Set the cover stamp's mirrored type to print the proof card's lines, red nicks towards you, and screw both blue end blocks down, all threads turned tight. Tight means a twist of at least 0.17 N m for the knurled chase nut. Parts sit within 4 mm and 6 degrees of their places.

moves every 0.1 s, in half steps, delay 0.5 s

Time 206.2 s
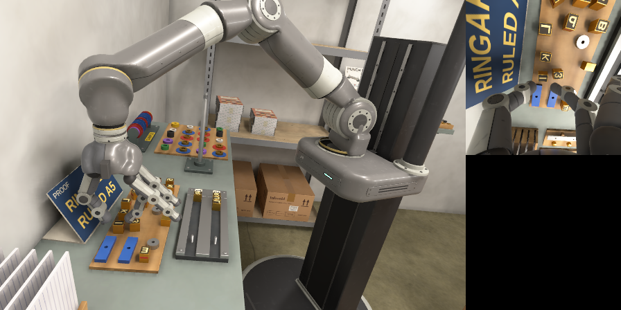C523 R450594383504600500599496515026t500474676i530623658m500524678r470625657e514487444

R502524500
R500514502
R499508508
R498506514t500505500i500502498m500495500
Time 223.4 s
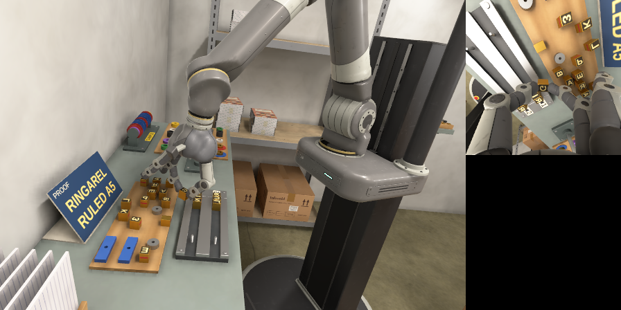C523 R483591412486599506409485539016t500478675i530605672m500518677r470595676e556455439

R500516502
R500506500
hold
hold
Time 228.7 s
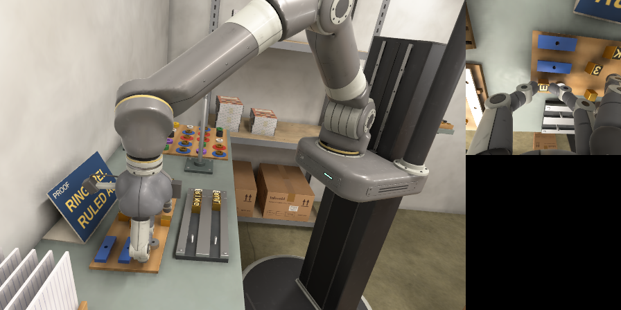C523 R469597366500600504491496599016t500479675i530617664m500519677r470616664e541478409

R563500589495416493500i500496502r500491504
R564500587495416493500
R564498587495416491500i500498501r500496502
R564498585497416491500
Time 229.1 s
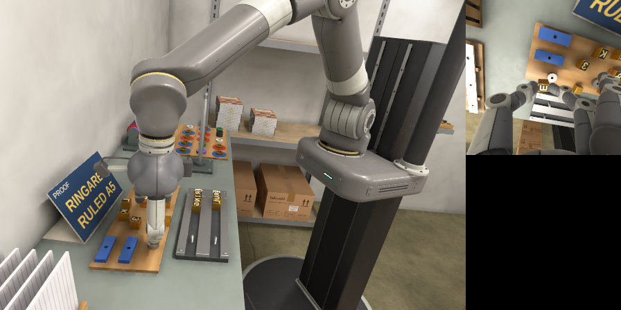C523 R474591373499600502468498595016t500479675i530606671m500519677r470606670e545469417

R559502580499422492500
R543506559501442492500
R526512538501464494500
R512520516503482496500
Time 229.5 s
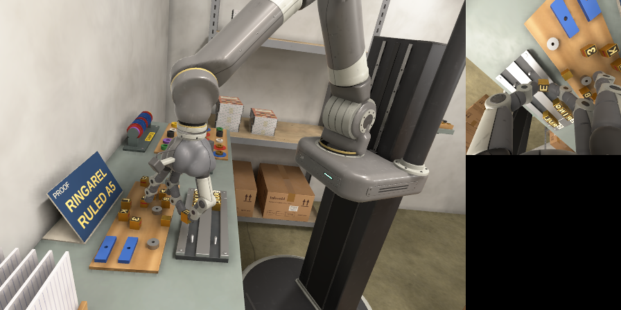C523 R488591392503600498418503557016t500479675i530601674m500519677r470596675e551458434

R503524505
R498516500
R498506500
hold
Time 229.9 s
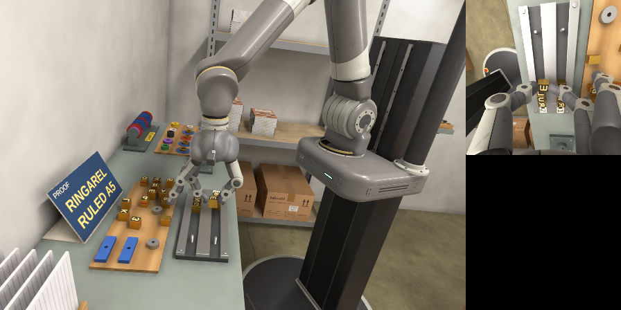C523 R501591409509600499400509504016t500479675i530599675m500519677r470594676e556453444

hold
R500504500
R500508502500502500500
R498506502
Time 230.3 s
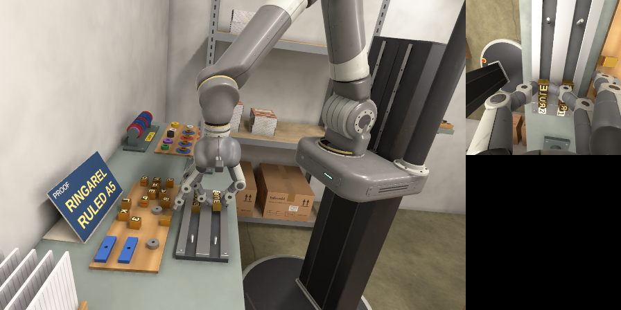C523 R502596411510599501401510496016t500479675i530599675m500519677r470594676e554454444

R496502501
R496502501
R500504502
R500504502
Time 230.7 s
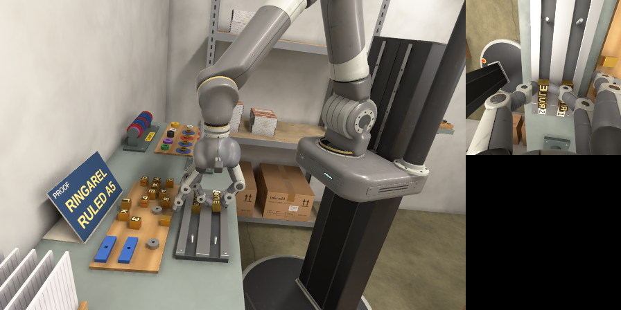C523 R502596411510599501401510496016t500479675i530599675m500519677r470594676e553455444

R500504502
hold
R500500500
R500500500
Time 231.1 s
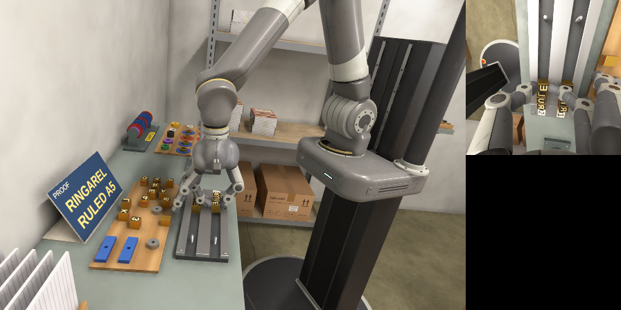C523 R502597411510599501401510497016t500479675i530599675m500519677r470594676e552455443

hold
Rt500509497i500499500m500487495
Rt500503499m500495499
R500500502t500499500i500501500m500501500
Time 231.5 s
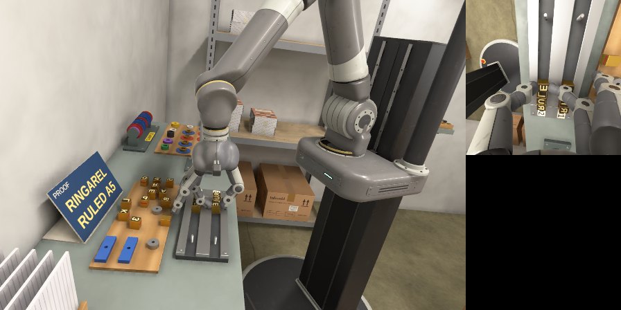C523 R502598412510599501401510497016t500479675i530599675m500519677r470594676e552455443

Rt500498500i500501500m500502500
R500496500t500497500m500503500
R500484500
R498474502498498502500m500501500
R482472509500486502500i500509494m500501500r500511494
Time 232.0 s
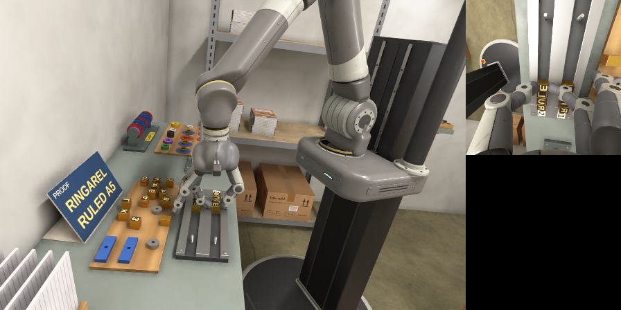C523 R502598412510599501401510497017t500479676i530598675m500519678r470594676e552455443

R460476520500470502500t500499500i500514491r500520489
R434486534499448504500i500516490m500501500r500520488
R414496545499432506500t500499500i500515489m500501500r500514491
R405500550497426506500i500511491r500511492
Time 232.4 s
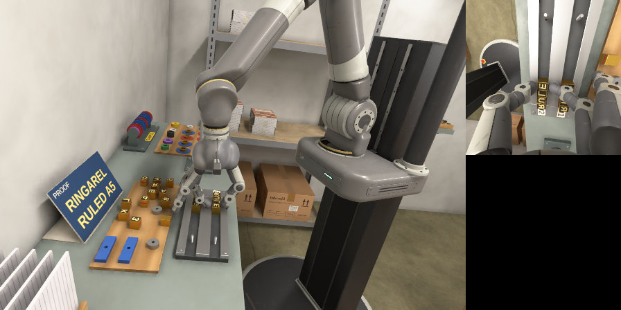C523 R502597412510599501401510497023t500476676i530599675m500522678r470594676e553455444

R403500550495424507500i500505496r500509493
R405500552495424507500i500507494
R405500552495424505500i500505496
R403500552493424505500i500504496
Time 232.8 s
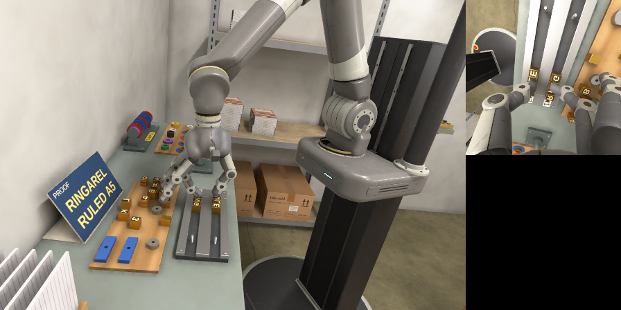C523 R493592416507600502404507473025t500475676i530612667m500523678r470612667e552455446

R408502548493428505500r500501499
R427508539495442503500
R451514527497460504500
R476512512498480502500
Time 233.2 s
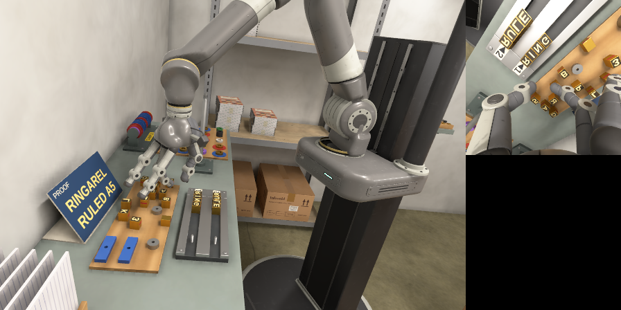C523 R472592427502600501435502424026t500474676i530620661m500523678r470623658e542459453

R493506503
hold
hold
hold
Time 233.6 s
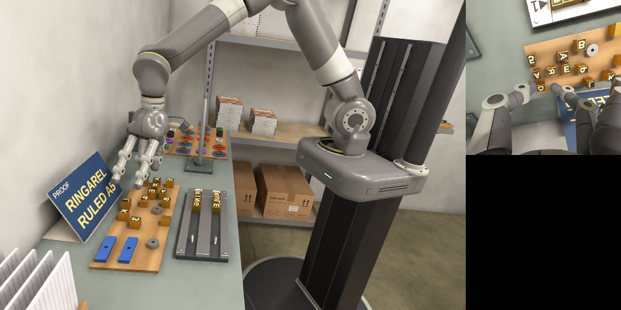C523 R452592438500600497482497402026t500474676i530624657m500523678r470624657e530467462

R500512500
R500522498
R500524498
R500520500t500504500m500496500
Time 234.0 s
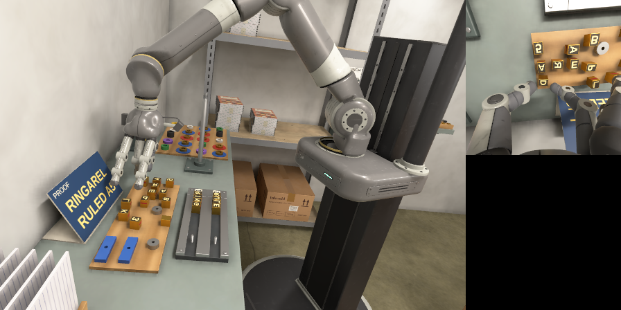C523 R449594439500600496491496400026t500474676i530624657m500523678r470625657e528470464

R502512500t500505500
R500506500t500505500m500496500
Rt500502499m500497499
R500500500t500506497i500495504m500490496r500495504
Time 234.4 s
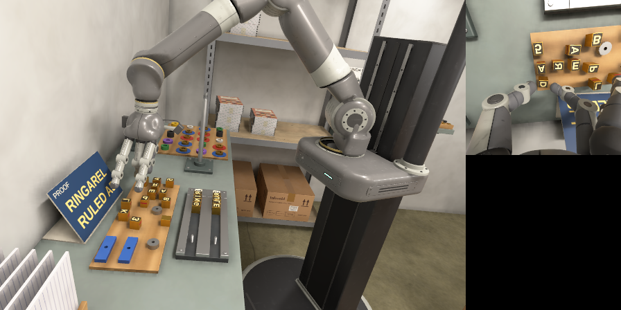C523 R449597439500600496491496401026t500474676i530624657m500523678r470625657e527470464

R500498500t500510496i500493506m500483493r500493506
R500492500t500511496i500492506m500482493r500492506
R500474500t500511496i500492506r500492506
R502458500500498500500i500492506r500492506
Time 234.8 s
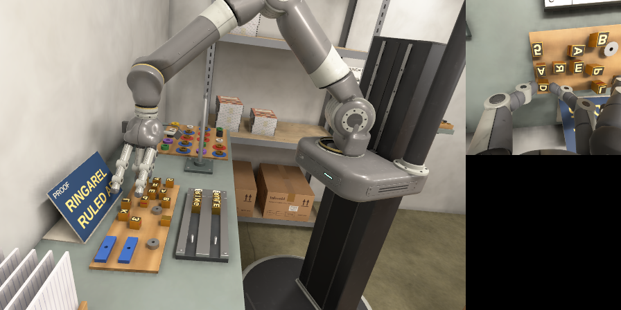C523 R449600439500600496491496401020t500478676i530624657m500521678r470625657e525472464

R511460494500490500500i500492505r500492505
R525470484502478500500i500492505r500492505
R549484469504456501500i500492505r500492505
R569494458506438501500i500492505r500492505e533474499
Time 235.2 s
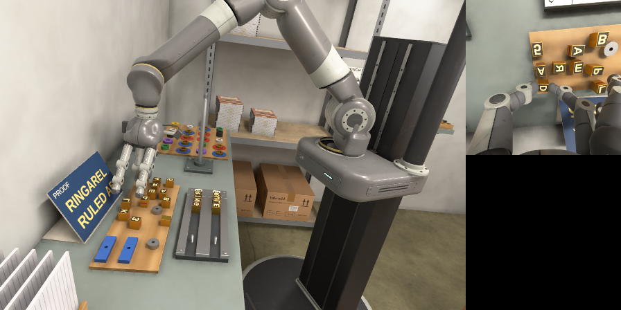C523 R449599439500600496491496401017t500479675i530618662m500519677r470618662e526471464

R585500450506426501500i500492504r500492505e537474496
R591500445506420501500i500492504r500492504e542472488
R594500442506418503500
R594498444505416505500
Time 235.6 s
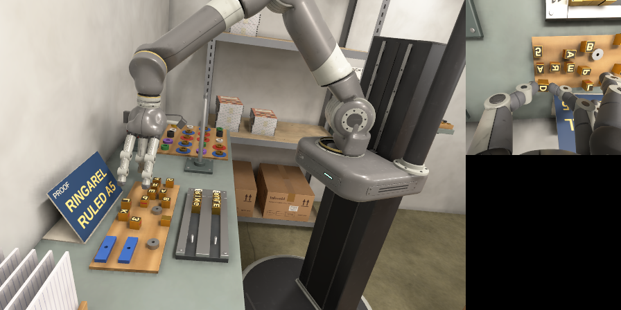C523 R452591438500600496499496400016t500479675i530608669m500519677r470608669e531467464

R593500446505416505500
R593500446503418505500
R587500449501424504500
R578500455501434504500
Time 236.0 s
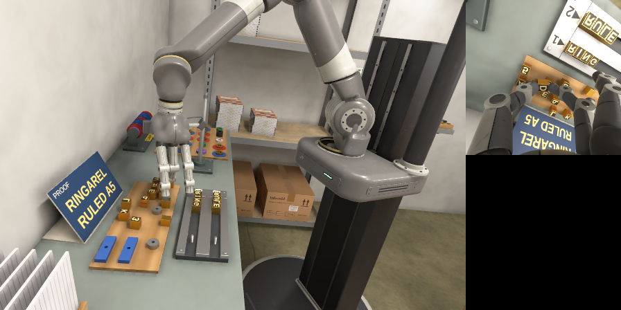C523 R469591427499600501552501415016t500479675i530598674m500519677r470599675e539461462

R556506468500452502500
R533512481500470500500
R513520492
R503524496498498498500
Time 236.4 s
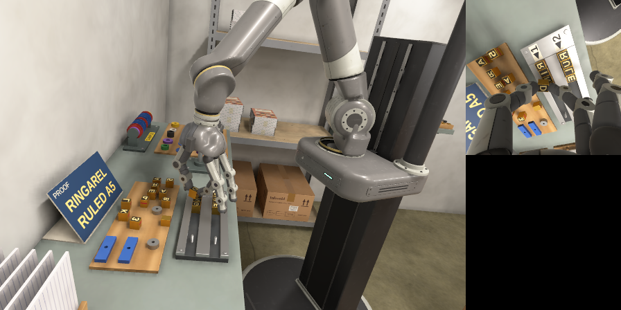C523 R490591414493600502593507464016t500479675i530596676m500519677r470596676e551454459

R500516498
R500506502
hold
hold
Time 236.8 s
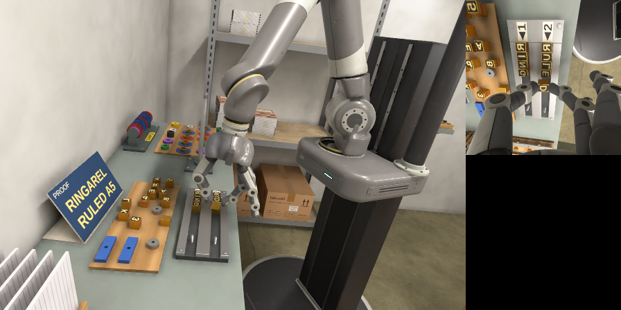C523 R503592407490599500599510503016t500479675i530596676m500519677r470596676e556452457

hold
R500504500500502502500
R500508502500504502500
R504506503
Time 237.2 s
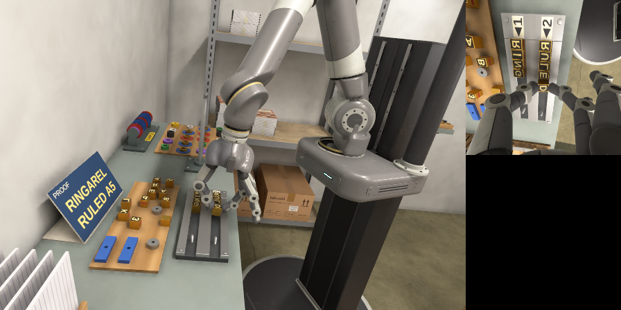C523 R504596407491600499599509504016t500479675i530596676m500519677r470596676e553453457

R506502503
R504502503
R500504502
R500506502
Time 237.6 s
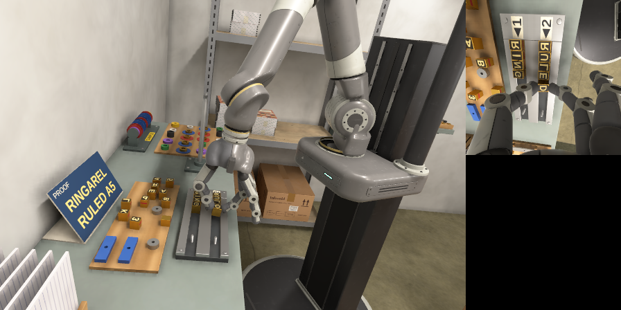C523 R504597407490599499599510503016t500479675i530596676m500519677r470596676e553453457

R500504502
hold
R500500500
hold
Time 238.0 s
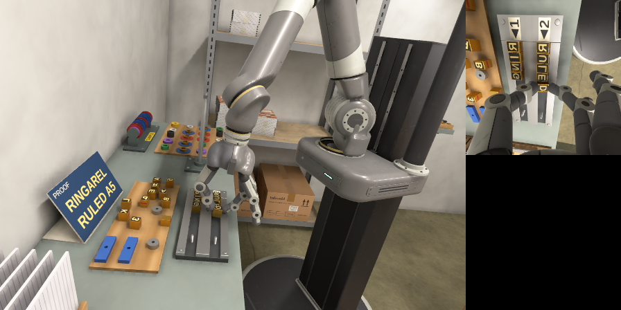C523 R504597407490599499599510502016t500479675i530596676m500518677r470596676e553453457

hold
Rt500506498m500492497
R500500502t500499500m500499500
R500498502t500498500m500501500
R500494502t500498500m500502500
R500484500
R498474502t500499500
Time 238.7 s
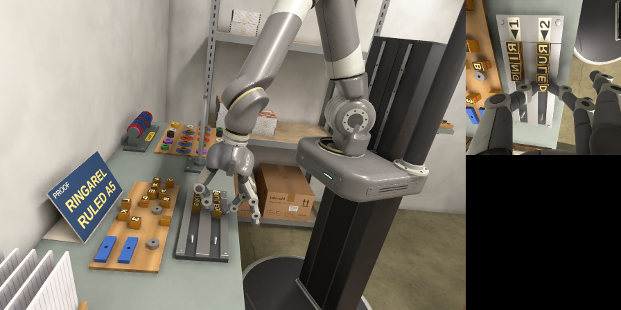C523 R504598407490599499599510502016t500479675i530596676m500519677r470596676e552454457

R486472510500500498500i500513493m500502500r500513493
R468476521501500496500t500498500i500519489r500517491
R441486540501500494500i500520488r500516490
R421496553501500494500i500516489m500501501r500515489
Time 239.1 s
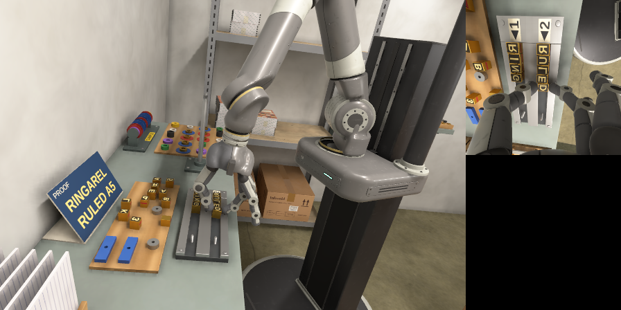C523 R504598408490599499599510502020t500477675i530596676m500520677r470596676e553454457

R410500559499500492500i500510492r500512490
R408500561499498492500i500506495r500509493
R407500563501498494500i500503497r500505496
R410502561501500494500i500504496
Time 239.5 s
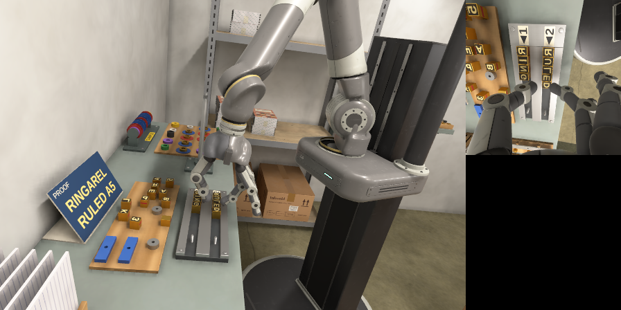C523 R500592410491600500600509502023t500476675i530606670m500522677r470607670e555452459

R412502559501500494500i500503497
R416502558501498494500i500504496
R437508543
R460514526502500498500
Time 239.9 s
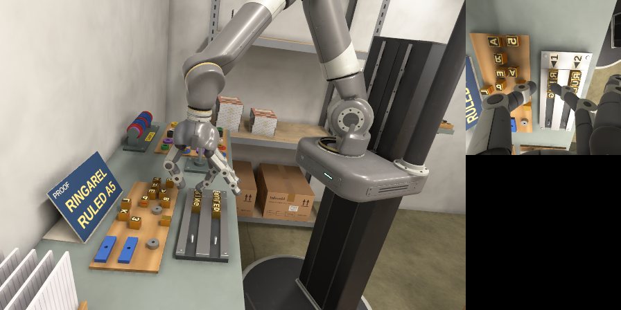C523 R482591422498600499600502503026t500474675i530621660m500523678r470622659e544458467

R480510511
R494506501
R500502500500500502500
hold
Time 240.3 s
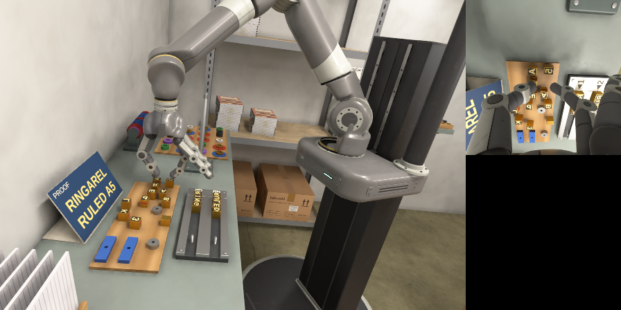C523 R462592436503600499600497504026t500474675i530622660m500523678r470624657e532467474

hold
R502512498
R502524498
R500524500
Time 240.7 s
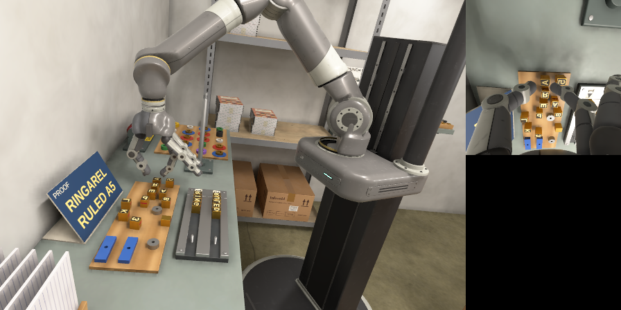C523 R456594440505600500600495504026t500474675i530622660m500523678r470624657e528471475

R500518500t500503501i500503497m500495500
R502512500t500504501m500499500
R500508500t500504500
Rt500502499i500503497m500496499
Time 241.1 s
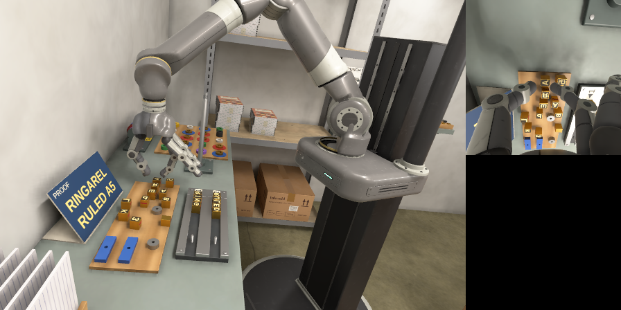C523 R456595439504600500600496504026t500474675i530622660m500523678r470624657e528471475

Rt500506497i500501499m500488496r500495504
R500498500t500510496i500497503m500481493r500493506
R500492500t500511496i500494505m500481493r500492506
R500474500t500511496i500492506r500492506
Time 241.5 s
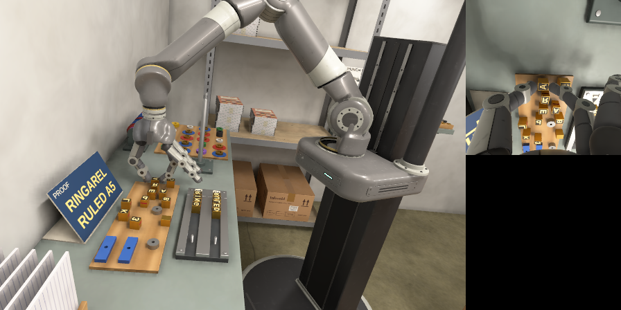C523 R457599439504600500600496504020t500476676i530621660m500520678r470624657e526473475

R503458496t500512496i500492506r500492506
R517458484500500502500i500494504r500492505
R533470469499500504500i500496503r500492505
R555486448501500506500i500497502r500492505
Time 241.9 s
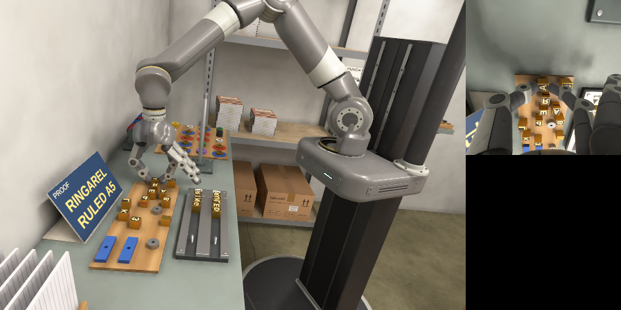C523 R456600440504600500600496504017t500478675i530619662m500518677r470621660e525473475

R571496430501500506500t500511496i500497502r500492505
R579498423499500508500i500499500r500492505
R579498423499500508500i500499500r500493503
R578500425501500508500i500498501
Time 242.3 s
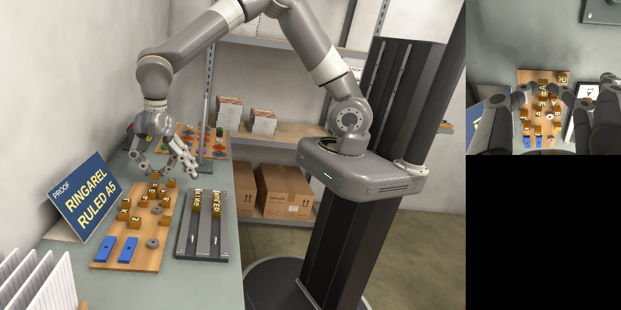C523 R458593438503600500600497504016t500478675i530610669m500518677r470611668e530469475

R576502427499500508500i500495503r500497501
R562506441499500506500
R540512462499500504500
R519520481
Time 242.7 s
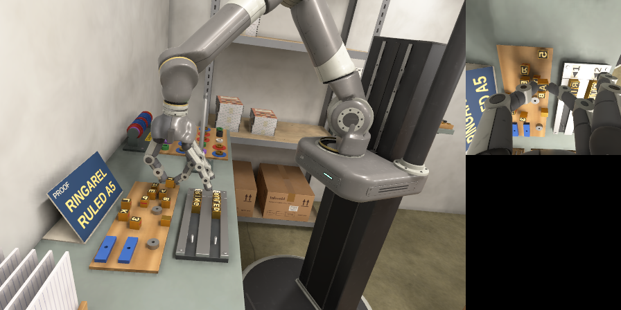C523 R472591424497600500600503504016t500478675i530607671m500518678r470601674e539461468

R507524493
R500516500
hold
hold
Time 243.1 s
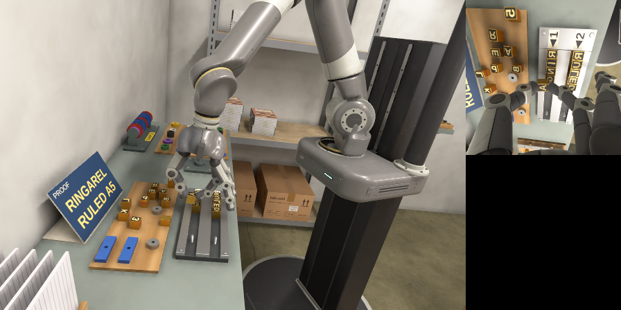C523 R488591408491600500600509504016t500478675i530603673m500518678r470596676e547456460

hold
R498500500
hold
hold
